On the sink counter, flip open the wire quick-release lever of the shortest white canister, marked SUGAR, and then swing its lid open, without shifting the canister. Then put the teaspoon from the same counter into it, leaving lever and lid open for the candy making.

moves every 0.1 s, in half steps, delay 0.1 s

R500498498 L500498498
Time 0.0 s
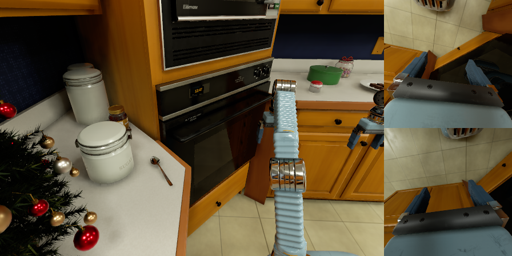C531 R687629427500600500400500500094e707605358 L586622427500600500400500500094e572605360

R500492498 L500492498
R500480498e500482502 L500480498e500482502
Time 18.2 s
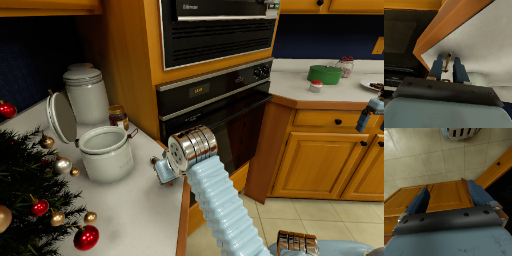C531 R687608427500600500400500500094e707584358 L484605357469582548416500446026e541612285

hold
hold
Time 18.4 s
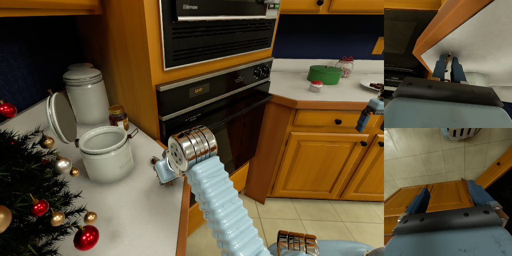C531 R687608427500600500400500500094e707584358 L484605357469582548416500446008e541612285

hold
hold
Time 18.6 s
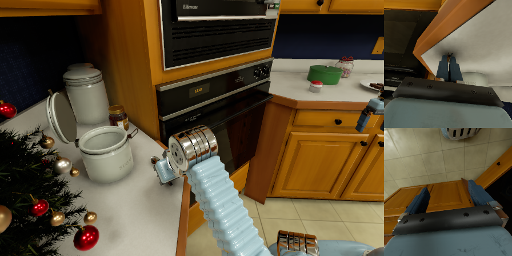C531 R687608427500600500400500500094e707584358 L484605357469582548416500446008e541612285

hold
L500490500
L500480500498504504500
L496458498492514516500
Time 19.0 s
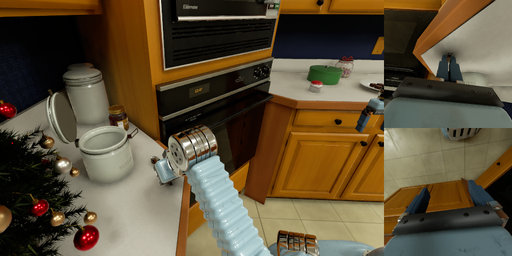C531 R687608427500600500400500500094e707584358 L484604357469582548415499447008e541611286

L490436496486526530500
L482414494479536542500e491470544
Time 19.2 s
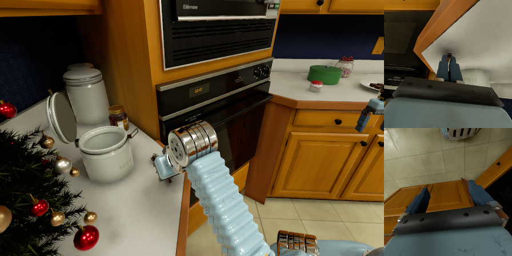C531 R687608427500600500400500500094e707584358 L483598357465581547411488455008e541608289

L478400494473540552500e495464552
L476392494469540558500e507456560
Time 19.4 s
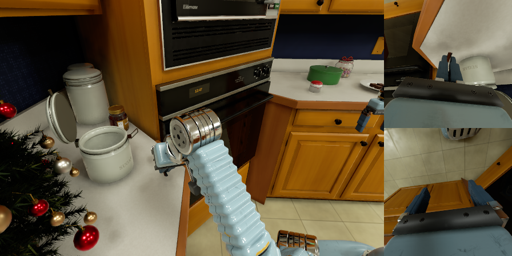C531 R687608427500600500400500500094e707584358 L481590356461579546409474467008e540604295

L474388496467536560500e515452564
L470388498463532562500e519454566
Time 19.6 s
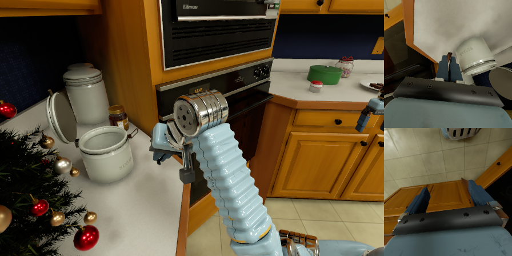C531 R687608427500600500400500500094e707584358 L478579356451575544413453484008e541599302

L468396500459530561500
L468412502455528559500
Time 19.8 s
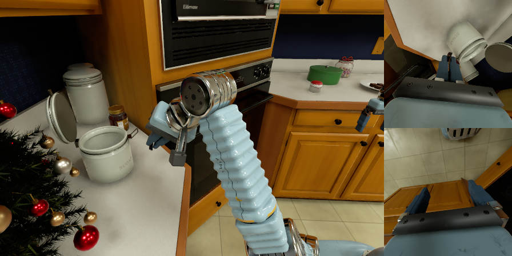C531 R687608427500600500400500500094e707584358 L475568356440569541424434501008e543595309

L466428504451526555500
L464442506447524553500
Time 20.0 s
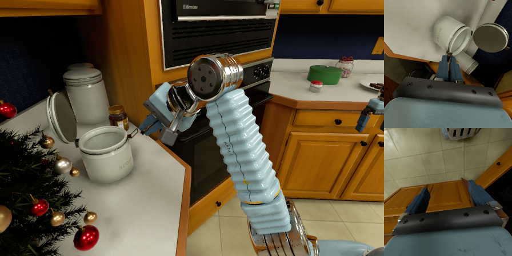C531 R687608427500600500400500500094e707584358 L471558356429561535445421525008e545592314

L464452508443524553500
L464462510439524549500
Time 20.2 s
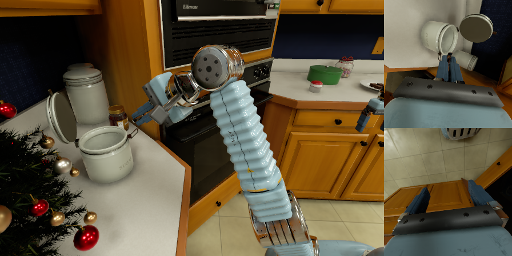C531 R687608427500600500400500500094e707584358 L467554357421553530463419546008e546591316

L464470510437524545500
L466478510435522543500
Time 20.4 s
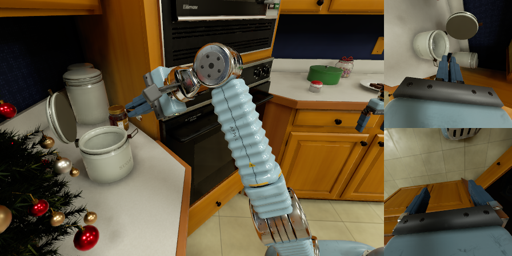C531 R687608427500600500400500500094e707584358 L464552358416548527476425562008e546591317

L466482510431520541500e490508488
L466488510432518537500e490508492
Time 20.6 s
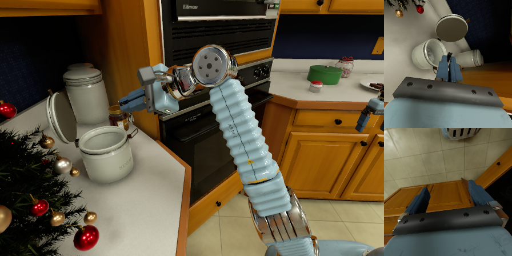C531 R687608427500600500400500500094e707584358 L460550360411541522493440580008e545591316

L468490512434516533500e494506492
L476494508448512525500e498504492
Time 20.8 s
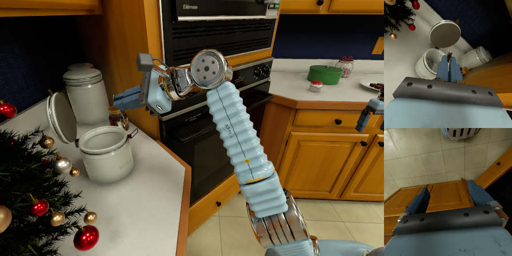C531 R687608427500600500400500500094e707584358 L455549361407532518507468594008e544592315

L488494504468506516500e498502494
L496496500486504508500e498502496
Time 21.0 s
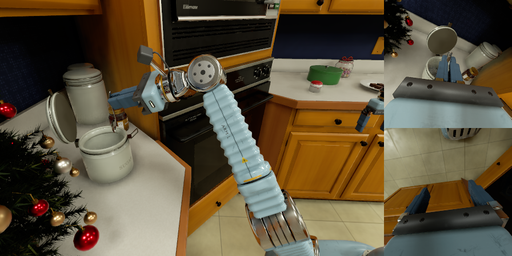C531 R687608427500600500400500500094e707584358 L453549362406529516511481598008e544592315

hold
hold
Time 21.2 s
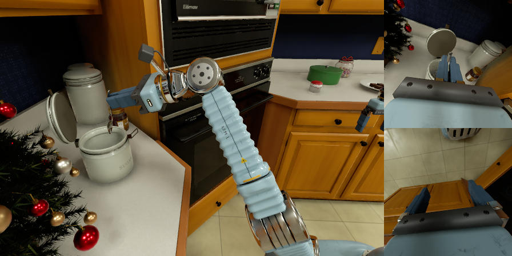C531 R687608427500600500400500500094e707584358 L453549362405528517512483598008e544592314

hold
L494508500500498498500
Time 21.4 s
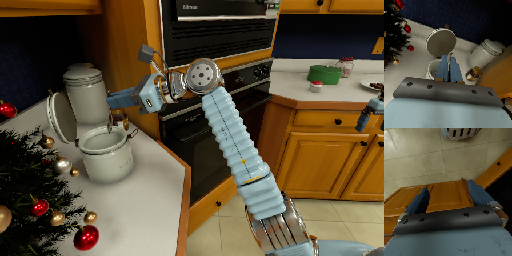C531 R687608427500600500400500500094e707584358 L453549362406528517512483598008e544592314

L486522504498498494500
L476536508498500490500
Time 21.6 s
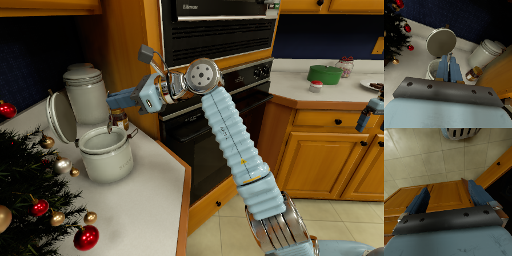C531 R687608427500600500400500500094e707584358 L451551363406530516511483598008e544593315

L470546510498500486500
L464552512498500484500
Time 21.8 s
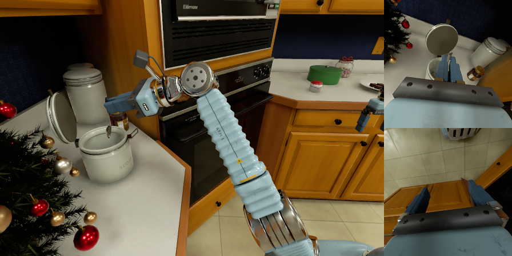C531 R687608427500600500400500500094e707584358 L449555364407533516511483598008e543593316

L464552514498500484500
L464554512498500484500
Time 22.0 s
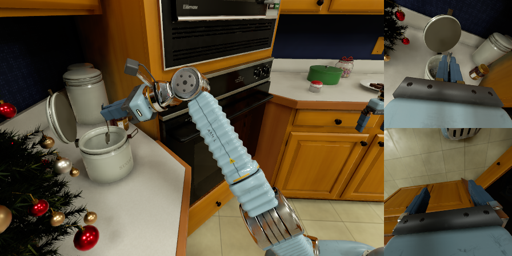C531 R687608427500600500400500500094e707584358 L445561365409539515509484598008e541593319

L466554510498500486500
L470550510498500484500e474512526
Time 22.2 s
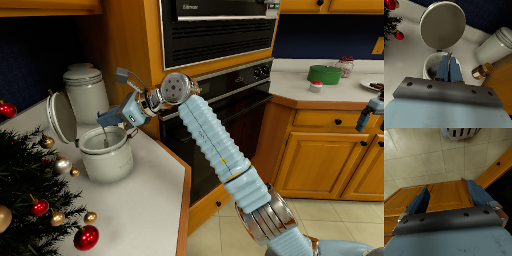C531 R687608427500600500400500500094e707584358 L440569367412545515508484598008e539594321

L474542508498500484500
L482530506498500490500
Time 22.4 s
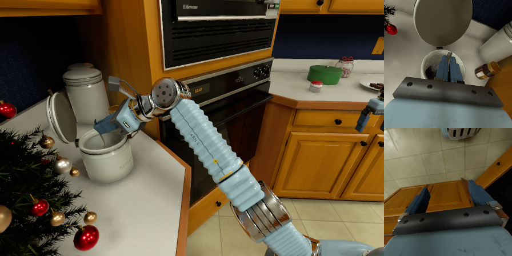C531 R687608427500600500400500500094e707584358 L437573368414550515508484598008e536595324

L488518502498500496500
L492510502
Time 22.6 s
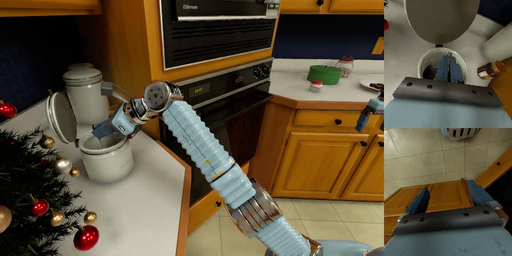C531 R687608427500600500400500500094e707584358 L435576369416552514507485599008e535596325

L494506500
L498502500
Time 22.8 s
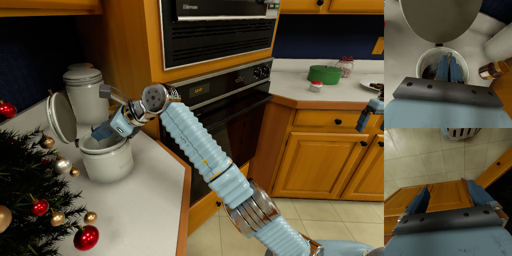C531 R687608427500600500400500500094e707584358 L434577369416553514507485599008e535596325

L500498498500500500522
L502496498
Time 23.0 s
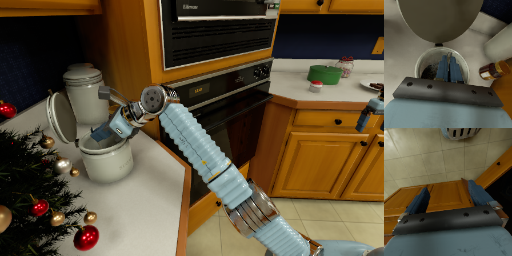C531 R687608427500600500400500500094e707584358 L434578369416553514507485599008e534596325

hold
hold
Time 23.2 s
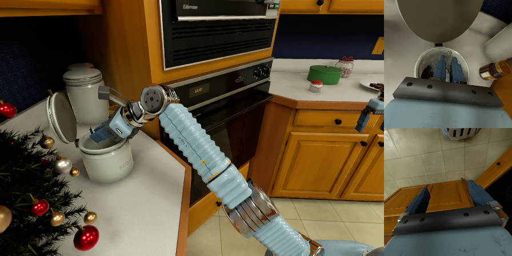C531 R687608427500600500400500500094e707584358 L434578369416553514507485599029e534596325

hold
hold
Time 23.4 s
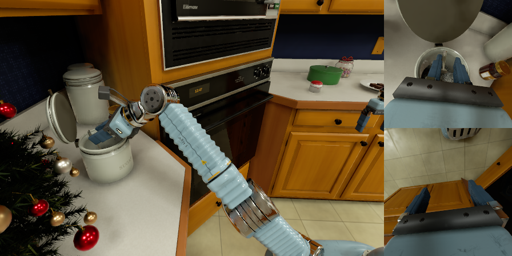C531 R687608427500600500400500500094e707584358 L434578369416553514507485599030e534596325

hold
hold
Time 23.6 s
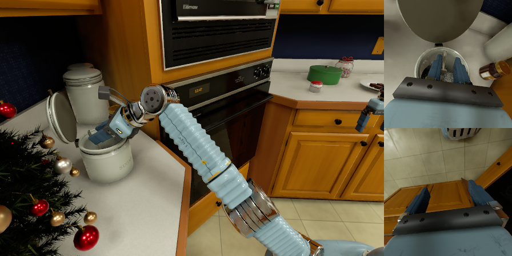C531 R687608427500600500400500500094e707584358 L434578369416553514507485599030e534596325

hold
hold
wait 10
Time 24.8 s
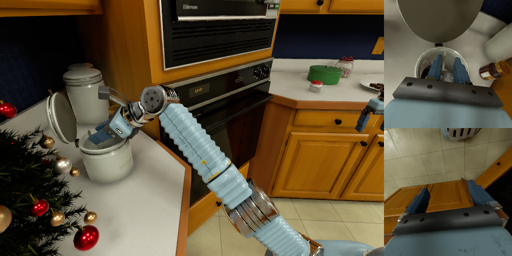C531 R687608427500600500400500500094e707584358 L434578369416553514507485599030e534596325

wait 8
L506488498
L510476496
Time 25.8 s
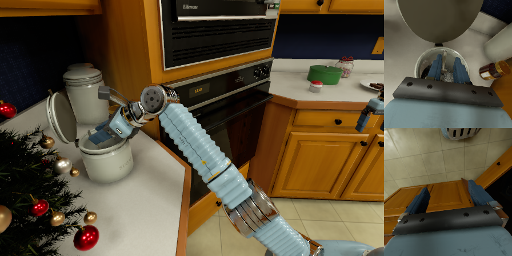C531 R687608427500600500400500500094e707584358 L434577369416553514507485599030e535596326

L520460494502500502500
L530450494502500504540
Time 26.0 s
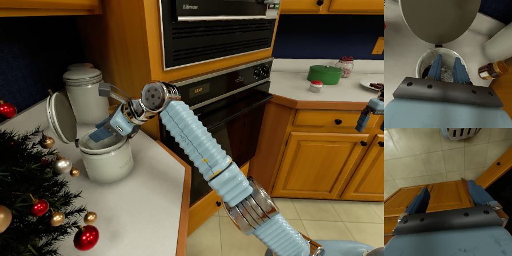C531 R687608427500600500400500500094e707584358 L436574369416552514507485599030e535595327

L542450491502500510540e522488478
L552456489502500514540e527490446
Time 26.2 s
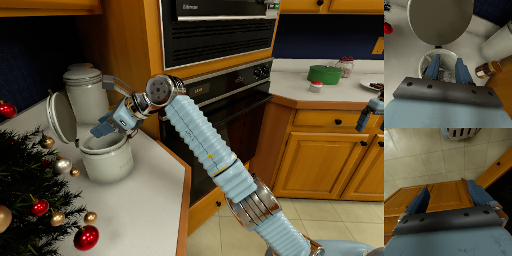C531 R687608427500600500400500500094e707584358 L440569369415550515508485598053e538594326

L558460485502500518540e529496430
L572456487504500522527e529502422
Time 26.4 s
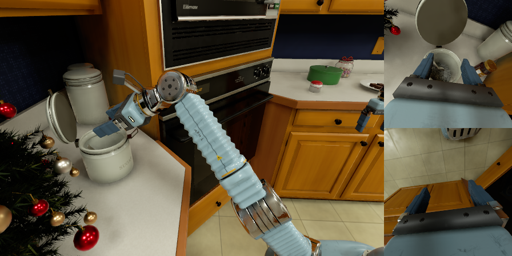C531 R687608427500600500400500500094e707584358 L446565367412544515509484598081e541593319

L582454487506500526500e527508420
L572460487504500522500
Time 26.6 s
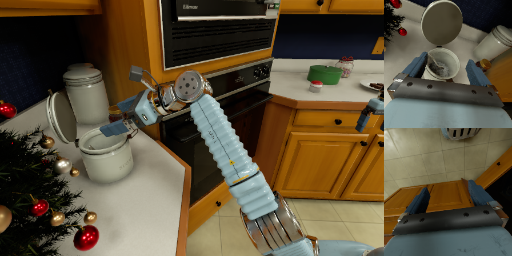C531 R687608427500600500400500500094e707584358 L456559366407533516511483598094e543594311

L548474491502500514500
L524486494502500508500
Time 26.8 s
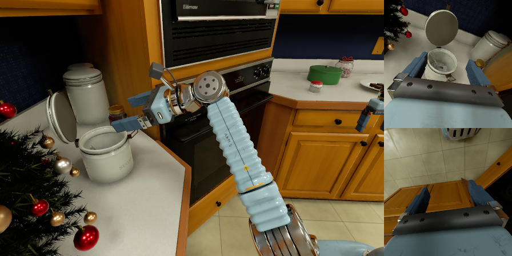C531 R687608427500600500400500500094e707584358 L459558365406530516511483598094e545595306

hold
hold
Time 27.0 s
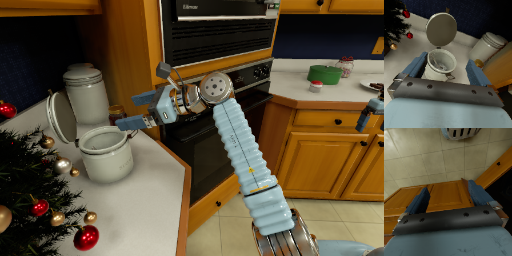C531 R687608427500600500400500500094e707584358 L460557365405528516511483598094e546595305

hold
hold
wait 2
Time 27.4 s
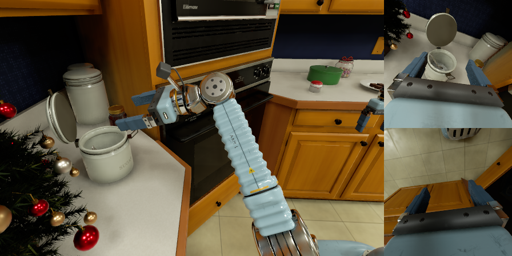C531 R687608427500600500400500500094e707584358 L460557365406529516511483598094e546595305

hold
hold
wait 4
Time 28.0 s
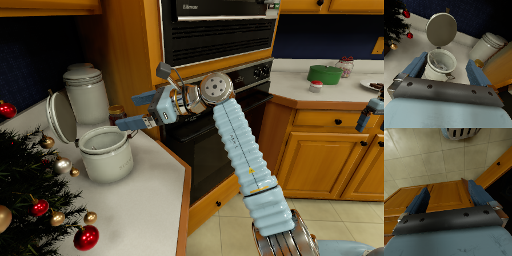C531 R687608427500600500400500500094e707584358 L460557365406529516511483598094e546595305

hold
hold
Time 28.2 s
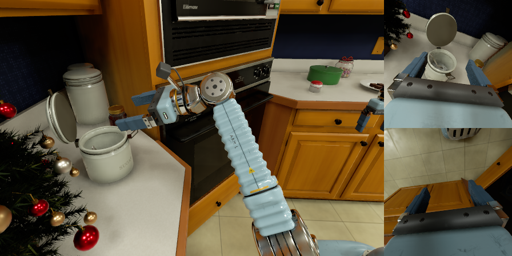C531 R687608427500600500400500500094e707584358 L460557365406529516511483598094e546595305

hold
hold
